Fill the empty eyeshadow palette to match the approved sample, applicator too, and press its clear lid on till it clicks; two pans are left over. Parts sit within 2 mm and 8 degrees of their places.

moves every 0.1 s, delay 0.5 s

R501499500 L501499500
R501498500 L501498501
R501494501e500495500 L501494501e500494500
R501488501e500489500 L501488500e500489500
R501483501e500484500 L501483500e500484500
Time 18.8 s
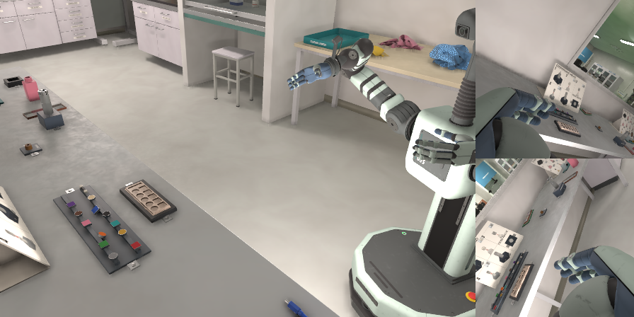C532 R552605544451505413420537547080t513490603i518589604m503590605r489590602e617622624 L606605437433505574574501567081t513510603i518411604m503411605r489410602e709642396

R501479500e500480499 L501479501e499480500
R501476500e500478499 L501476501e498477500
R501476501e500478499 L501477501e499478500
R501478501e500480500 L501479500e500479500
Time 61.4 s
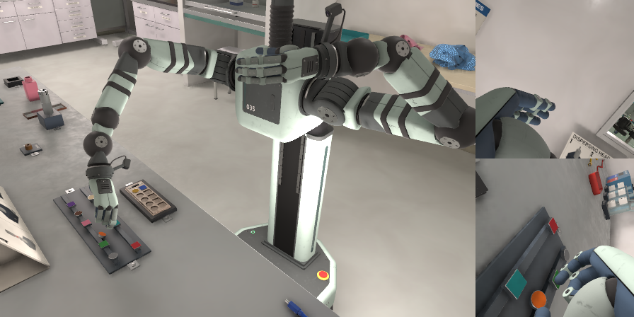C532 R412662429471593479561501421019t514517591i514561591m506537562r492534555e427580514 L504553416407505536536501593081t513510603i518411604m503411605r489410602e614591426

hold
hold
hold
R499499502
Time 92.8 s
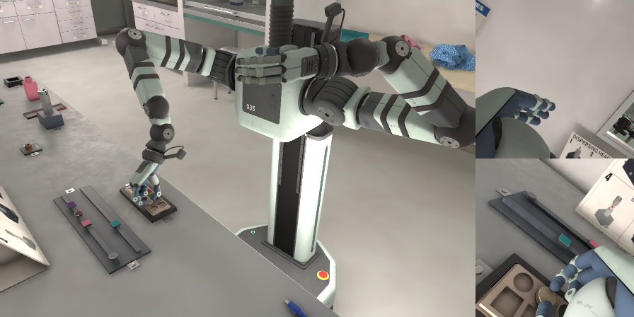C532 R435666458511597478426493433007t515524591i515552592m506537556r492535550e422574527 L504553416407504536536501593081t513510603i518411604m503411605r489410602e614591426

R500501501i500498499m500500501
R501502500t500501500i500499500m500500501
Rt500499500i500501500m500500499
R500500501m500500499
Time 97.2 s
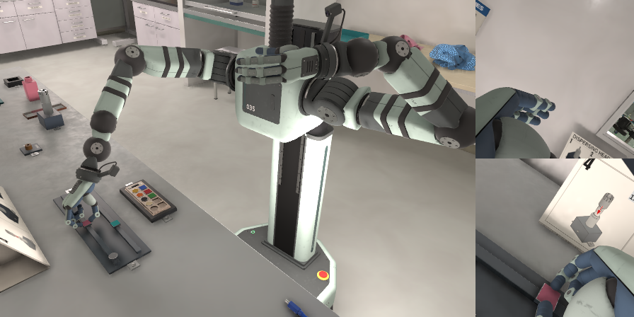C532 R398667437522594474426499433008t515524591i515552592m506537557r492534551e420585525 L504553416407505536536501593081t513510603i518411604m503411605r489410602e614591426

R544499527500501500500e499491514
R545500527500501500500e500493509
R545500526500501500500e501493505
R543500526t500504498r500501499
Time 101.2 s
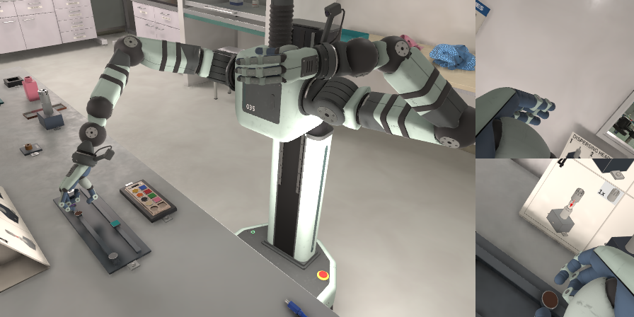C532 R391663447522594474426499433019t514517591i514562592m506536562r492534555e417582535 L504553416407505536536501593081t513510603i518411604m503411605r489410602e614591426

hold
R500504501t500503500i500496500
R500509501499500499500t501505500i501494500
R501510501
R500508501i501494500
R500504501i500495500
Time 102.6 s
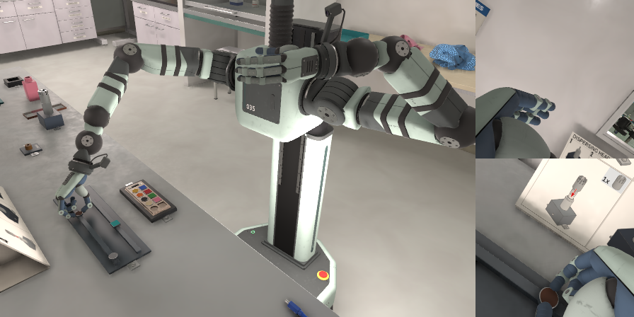C532 R389668447523594474426499433009t515522591i515551593m506536562r492534555e416586534 L504553416407505536536501593081t513510603i518411604m503411605r489410602e614591426

R501493501t500504498i501494497r500500498
R505486501m500500497r500500498
R518485503r500500498
R532489505m500500498r500500498e500491508
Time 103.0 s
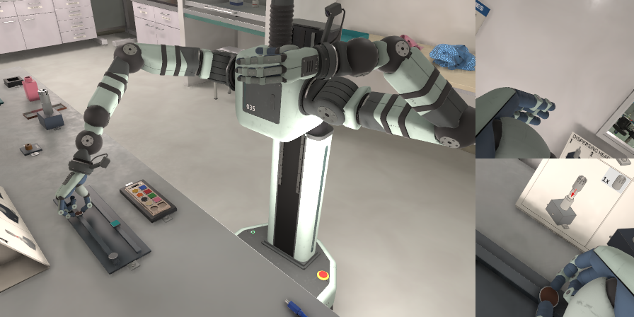C532 R389668447523594474426499433008t515524591i515552592m506536559r492534552e416586534 L504553416407505536536501593081t513510603i518411604m503411605r489410602e614591426

R543494506
R550497506m500501498r500501498
R553499507501500500500
R553499507
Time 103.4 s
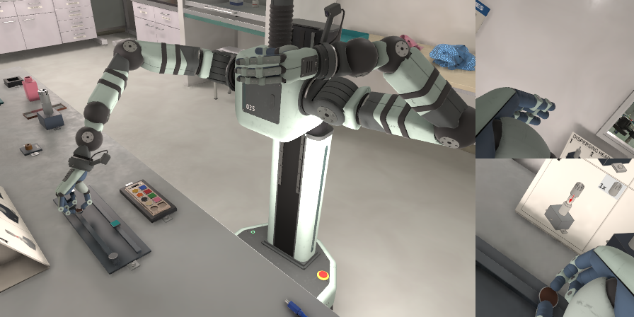C532 R392664447523594474426499433008t515524591i515552592m506536555r492534550e417582535 L504553416407505536536501593081t513510603i518411604m503411605r489410602e614591426

R552499507
R551500507500500500500r499501499
R544502506e506498483
R536504504
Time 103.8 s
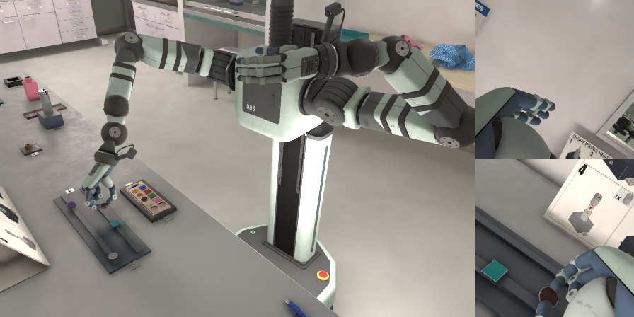C532 R413662450523594474425499433008t515524591i515552592m506537553r492535548e417578537 L504553416407505536536501593081t513510603i518411604m503411605r489410602e614591426

R522508503500500500500
R509510502
R502508502
hold
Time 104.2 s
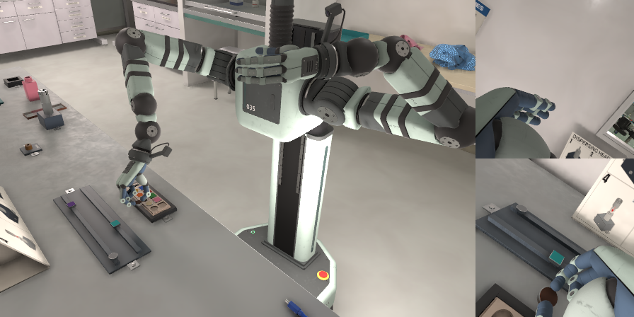C532 R434662452522594474425499433008t515524591i515552592m506537553r491535547e420575532 L504553416407504536536501593081t513510603i518411604m503411605r489410602e614591426

hold
hold
R500501501t500503498i501496498
R499502501t500501499i500499499
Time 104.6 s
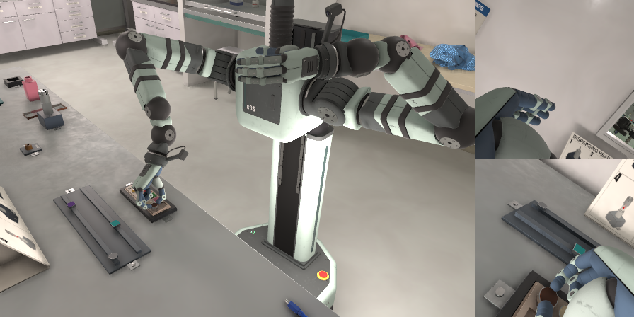C532 R440666452522594474425499434008t515524591i515552592m506537553r491536547e421577528 L504553416407505536536501593081t513510603i518411604m503411605r489410602e614591426

R499502501t500499500i500501500
hold
Rt500498500i500501500
Rt500497500i500504500m500500502r500499502
Rt499495500i499507500m500500505r500499504
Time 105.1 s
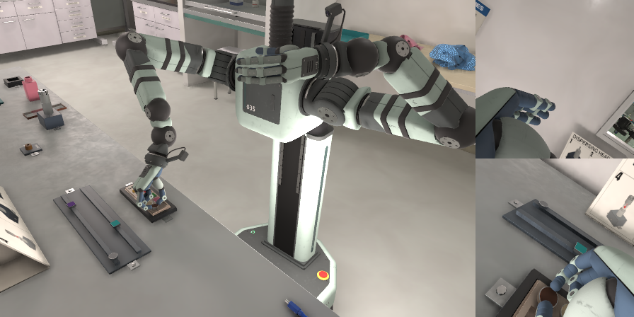C532 R440667453522594474425499433008t515524591i515552592m506537553r491536547e421577528 L504553416407505536536501593081t513510603i518411604m503411605r489410602e614591426

R500497501t499494501i499508500r501498505
R500494501t499497500m500500505r501499505
R499492501m499500505r500500505
R493489502
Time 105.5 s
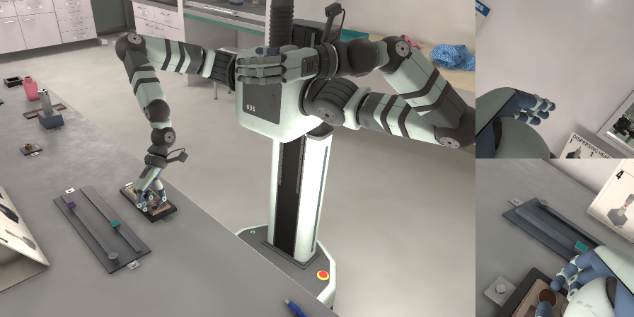C532 R440667452522594474425499433010t515522591i515553592m506537553r491536547e421578528 L504553416407505536536501593081t513510603i518411604m503411605r489410602e614591426

R484488503r500500502
R470491503
R458496504
R451499505
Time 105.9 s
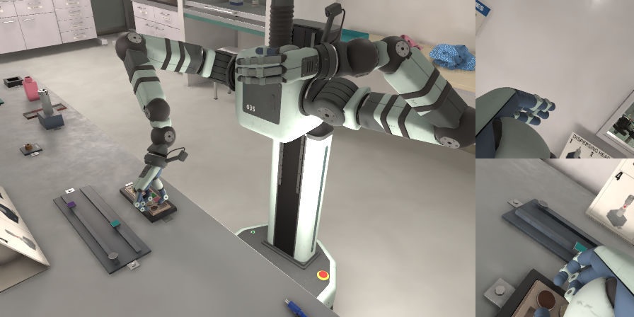C532 R440666452522594474425499434020t514517591i514561592m506537559r492534552e421576528 L504553416407505536536501593081t513510603i518411604m503411605r489410602e614591426

R448499505
R447499505
R447500505m500499501
R447500504e495513507
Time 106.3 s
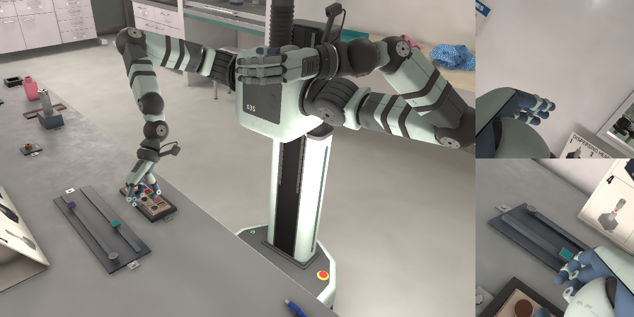C532 R430662453522594474425499434020t514517591i514562592m505537562r492534555e419575536 L504553416407504536536501593081t513510603i518411604m503411605r489410602e614591426

R448500505e496512502
R454500505e498509497
R462501504e499508495
R474504502500501500500
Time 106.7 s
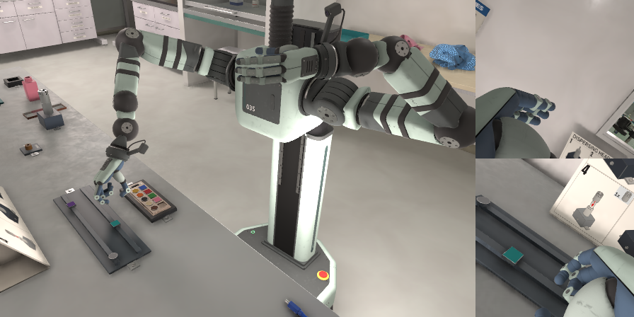C532 R408662455522594474425499433020t514517591i514562592m505537562r492534555e416578543 L504553416407505536536501593081t513510603i518411604m503411605r489410602e614591426

R485505501
R494504501
hold
hold
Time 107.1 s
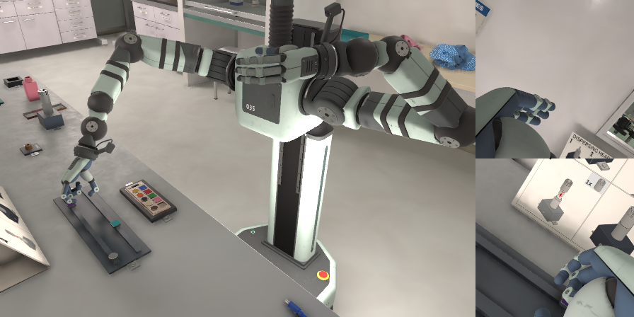C532 R387662456522594474426499433019t514517591i514562592m505536563r492534555e415583544 L504553416407505536536501593081t513510603i518411604m503411605r489410602e614591426

hold
R500504501t500504500i500496500
R500508501499499500500t501505500i501495500
R501509501i501495500
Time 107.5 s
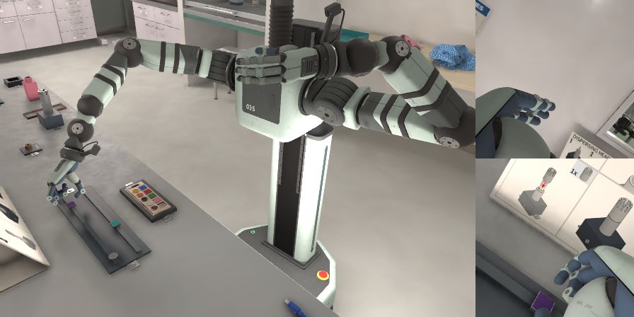C532 R381664457522594474425500434019t514517591i514562592m505536563r492534555e415585542 L504553416407505536536501593081t513510603i518411604m503411605r489410602e614591426

R501507501i501495500
R501504501t500502500i500495500
Ri500495500
Rt500503500i501494500
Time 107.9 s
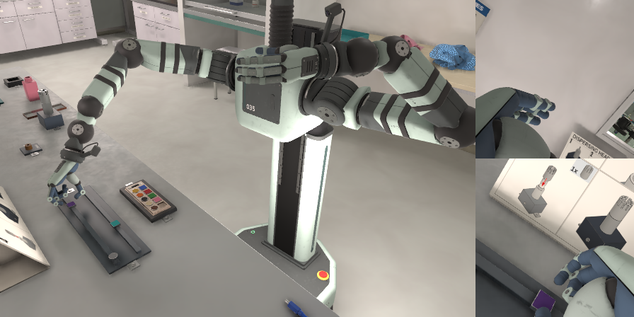C532 R381666457522594474425499433015t514520591i514559592m505536563r492534555e415586542 L504553416407505536536501593081t513510603i518411604m503411605r489410602e614591426

Rt499499499i500499499
Rt500502499i501497498m500501499r500500499
Rt500504498i500496497m501500497r500500497
hold
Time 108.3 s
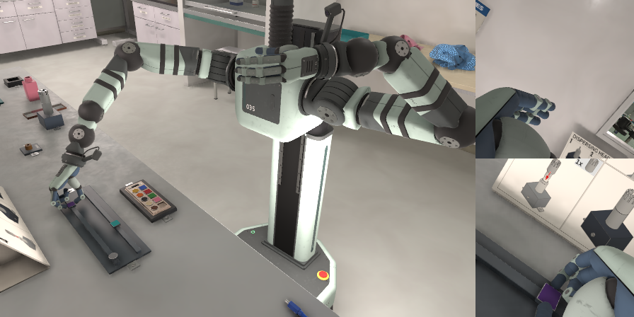C532 R381668457522594474426499433009t515523591i515553592m505536563r492534555e415587542 L504553416407505536536501593081t513510603i518411604m503411605r489410602e614591426

Rt501505498i501495498m500500497
R500499500m500500497r500500498
R502493500r500500498
R506486501t500504498m500500497r500500498
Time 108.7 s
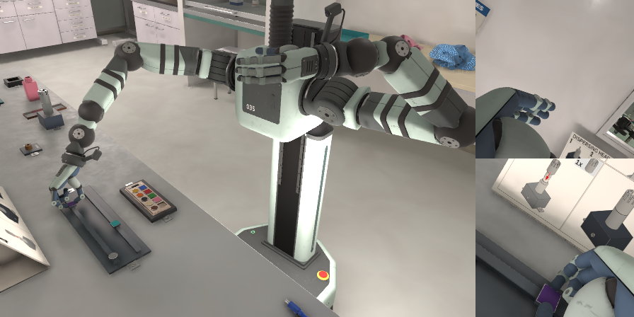C532 R381668457522594474426499433008t514523590i515552592m505537561r492534554e415587542 L504553416407505536536501593081t513510603i518411604m503411605r489410602e614591426

R519485502
R533489501m500500497r500500498
R544494501
R551497501
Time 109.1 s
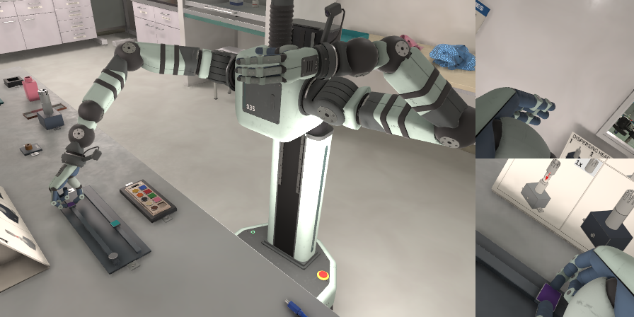C532 R381667456522594474426499433008t515524591i515552592m505536558r492534551e415586542 L504553416407505536536501593081t513510603i518411604m503411605r489410602e614591426

R554499501501500500500m500501499r500501498e502493499
R555499500e502495494
R554500501
R554499501500501500500
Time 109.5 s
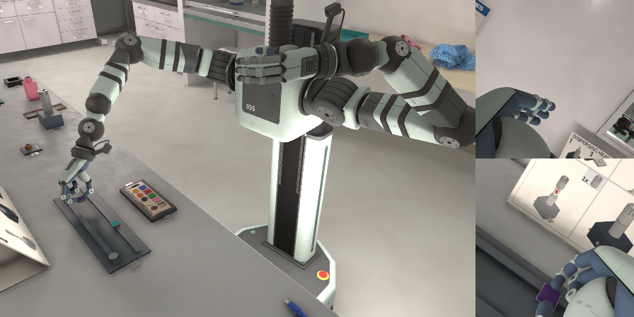C532 R393662457522594473426499433008t515524591i515553592m505536554r492534549e415581545 L504553416407505536536501593081t513510603i518411604m503411605r489410602e614591426

R554499501m500501499r500501500
R552499501
R546502501
R537504501
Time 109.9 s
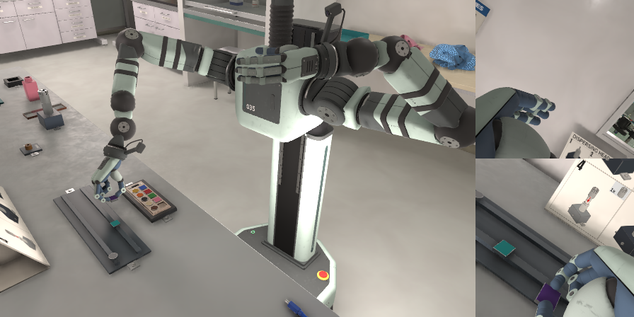C532 R417662457522594474425499433008t515524591i515552592m505537553r492535547e416578544 L504553416407505536536501593081t513510603i518411604m503411605r489410602e614591426

R522508501
R510510501500500500500
R503507501
hold
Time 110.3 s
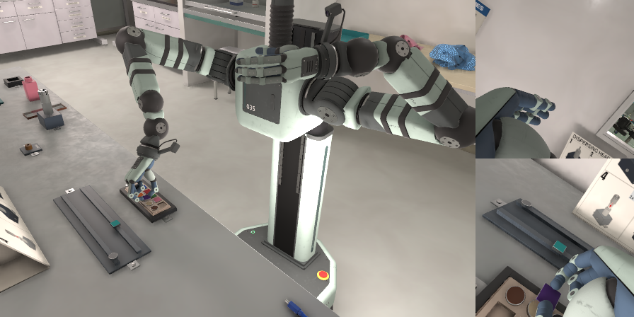C532 R438663457522594473425499434009t515524591i515552592m505538553r492536547e420574533 L504553416407504536536501593081t513510603i518411604m503411605r489410602e614591426

R500500501
hold
hold
R498500501500499500500
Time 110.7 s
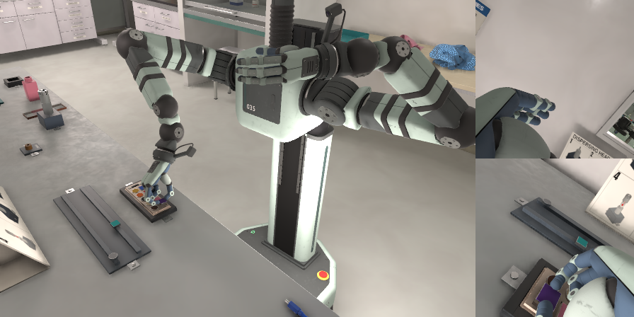C532 R445666457522594474425499434009t515524591i515552592m505538552r492536547e422575526 L504553416407505536536501593081t513510603i518411604m503411605r489410602e614591426

hold
hold
hold
R500500501t500503498i500496498
R500501501t500501500i500498500
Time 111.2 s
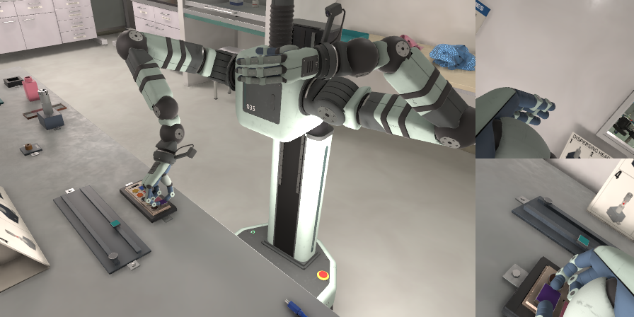C532 R445666457522594474425499434009t515524591i515552592m505538552r492536547e422576527 L504553416407504536536501593081t513510603i518411604m503411605r489410602e614591426

Rt500499500i500501500
hold
Rt500499500i500502500
Rt500498500
Rt499496500i499505500m500499504r500499503
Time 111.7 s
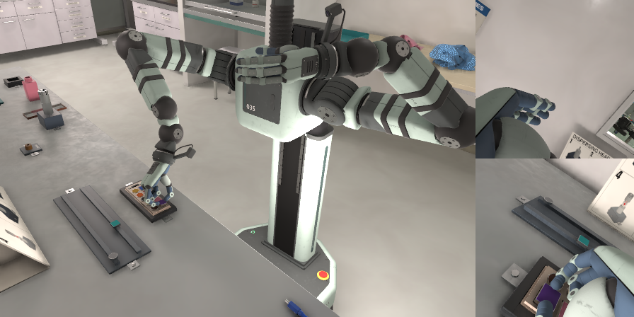C532 R444667457522594474425499434009t515524591i515553592m505538552r492536547e421576527 L504553416407504536536501593081t513510603i518411604m503411605r489410602e614591426

R500498502t499493500i499508500m500498506r500499504
R500494502t498490501i498510499m500498506r500499505
R500490501t498489501i498511499m500500505r500499505
R500483502t499489505i499511503m500500504r500499504
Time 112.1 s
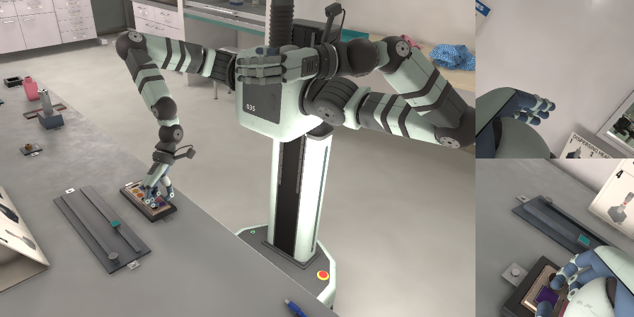C532 R444667457522594474425499434011t515523591i515554592m505538552r492536547e421576527 L504553416407505536536501593081t513510603i518411604m503411605r489410602e614591426

R499476504501499500500t500489508i500509507e502486512
R494467510502499499500t500489511i500511511m500500502
R489461517502500499500t501489509i500508511
R486456523502500499500t502491505i500508507
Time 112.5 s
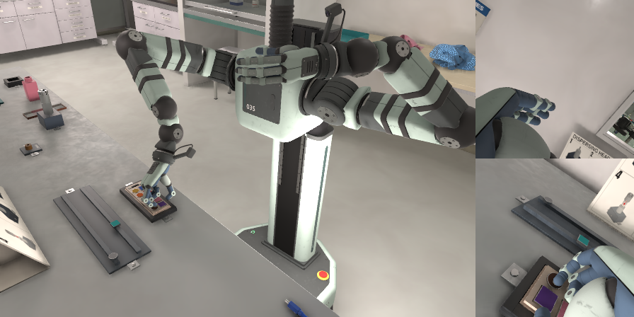C532 R444665457522594474425499434023t513514591i514563592m505536559r492534552e422574528 L504553416407505536536501593081t513510603i518411604m503411605r489410602e614591426

R484455526503500499500t500496501
R483456527503500498500t499499500i500503500
R483457527503500498500
R484459525503500499500
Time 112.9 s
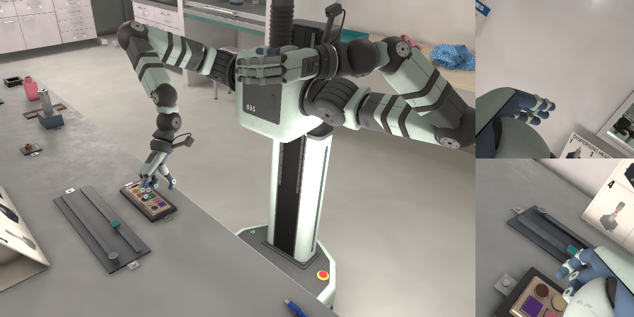C532 R443654459523594476426501433045t513500602i513578601m505536562r492534555e423566537 L504553416407504536536501593081t513510603i518411604m503411605r489410602e614591426

R486463522503500499500e506498533
R489471518
R492479513
R496488507501500500500
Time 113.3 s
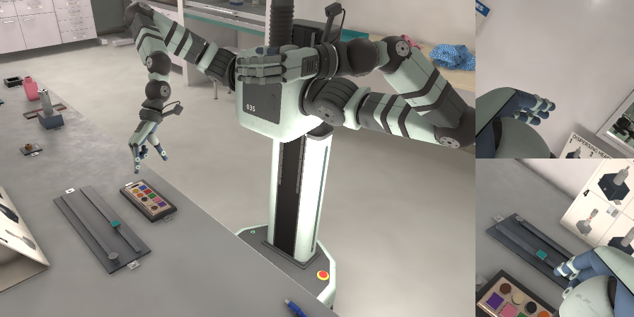C532 R436635470525594479426505433054t513493604i513584606m505536562r492534555e425559559 L504553416407504536536501593081t513510603i518411604m503411605r489410602e614591426

hold
hold
hold
hold
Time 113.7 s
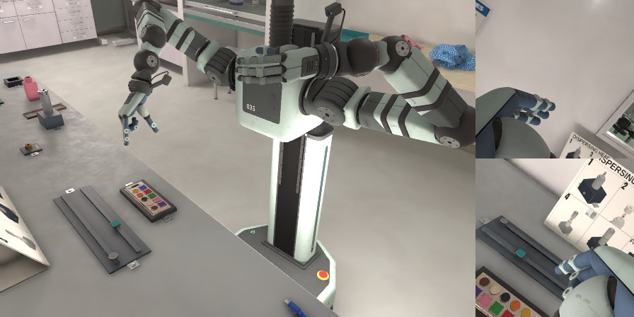C532 R430621479527595482426508433055t513493604i513585605m505536562r492534555e427559571 L504553416407505536536501593081t513510603i518411604m503411605r489410602e614591426

B500496500
B499490500
B498482500
B498475500
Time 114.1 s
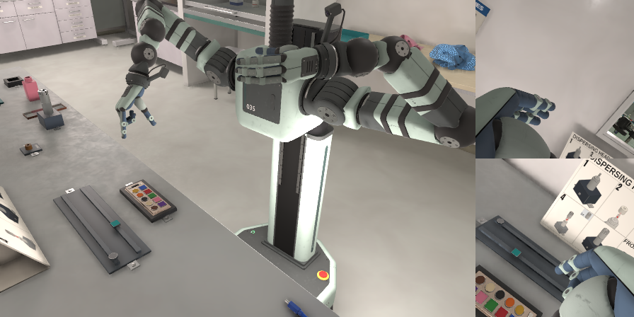C532 R430619480527595483426509433055t513493604i513585605m505536562r492534555e428558571 L504553416407505536536501593081t513510603i518411604m503411605r489410602e614591426

B497467500
B496461500
B496455500
B496449500
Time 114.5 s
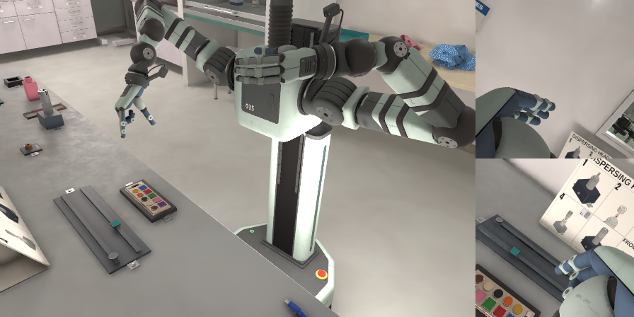C532 R428619482527595483426509433055t513493604i513585605m505536562r492534555e425558574 L502553418407504536536501593081t513510603i518411604m503411605r489410602e611591429

B495444500
B494439500
B494435501
B494432501
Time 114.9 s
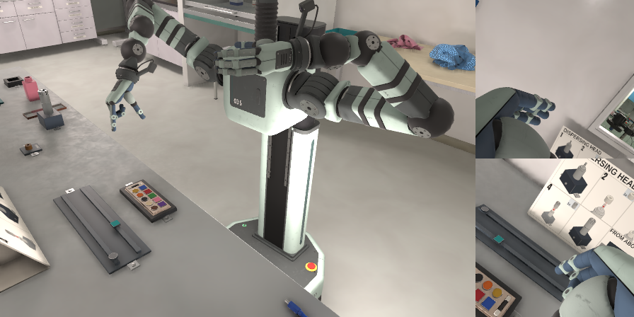C532 R417619495527595483426509433055t513493604i513585605m505536562r492534555e414558586 L491553431407504536536501593081t513510603i518411604m503411605r489410602e600591441

B494431500
B494429500
B494427500
B493427500
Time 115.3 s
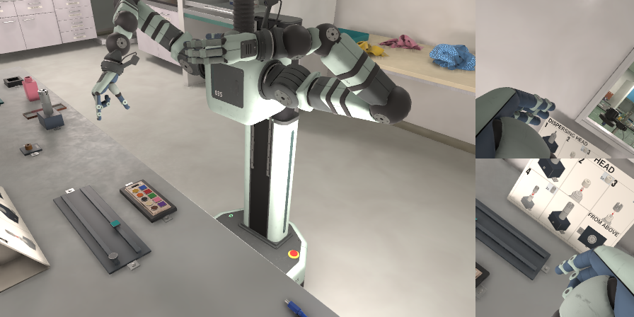C532 R399619514527595483426509433055t513493604i513585605m505536562r492534555e397558605 L474553450407504536536501593081t513510603i518411604m503411605r489410602e583591460

B493428500
B494430500
B494432500
B494435500
